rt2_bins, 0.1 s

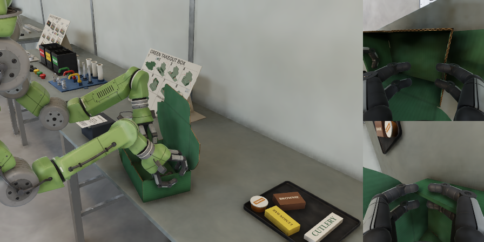R 528 -124 869, 67 1 -74, -74 -1 -67, 16, tips 18 -16 131, 18 16 131, -18 13 129, -18 -16 131. L 484 70 877, 1 -36 -93, 0 93 -36, 45, tips 18 30 130, 18 -31 131, -18 -31 131, -18 31 131. Base. Camera 151 -1024 1522, 36 83 -42, 92 -39 1

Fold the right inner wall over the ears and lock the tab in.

0 127 127 122 117 128 128 222 128 128 128 128 128 128 128 130 129 128 128 128 128 128 128 128 128 128 154 128 128 128 128 128 128 128 128 128 128 128 128 128 128 128
